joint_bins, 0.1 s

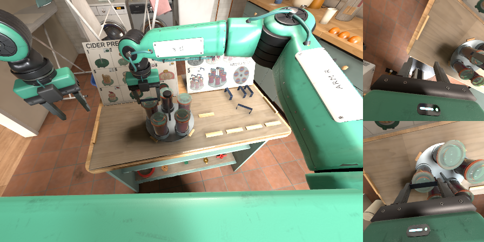R joints 103 1 -99 84 -76 82 -109, 538 127 151, 0 0 -100, 18 -98 0, 71. L joints 109 72 -89 130 107 -101 90, 407 322 230, 0 0 -100, 50 -86 0, 57. Torso joints 558. Camera 129 1 540, 60 -1 -80, -2 -100 0

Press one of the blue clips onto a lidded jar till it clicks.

127 128 128 128 127 127 128 106 128 128 128 128 128 128 128 133 128
